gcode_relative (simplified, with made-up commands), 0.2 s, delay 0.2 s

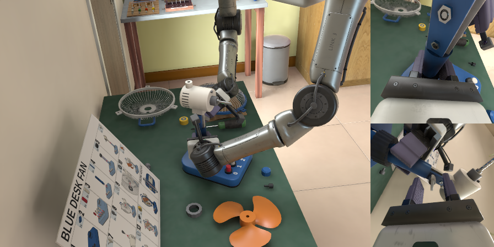R 288 -45 158, 89 46 -1, -31 60 74, 44. L 321 -29 93, -52 -81 -26, -84 54 0, 34. Base. Camera 898 770 812, -45 -70 -55, -80 59 -9

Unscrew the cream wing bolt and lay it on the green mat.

T1 G91 G1 X0.6 Y0.2 Z-0.3 A9.8 B4.8 C0.4 S45.7
T2 G91 G1 X0.0 Y0.0 Z0.0 A0.0 B0.0 C0.0 S0.0
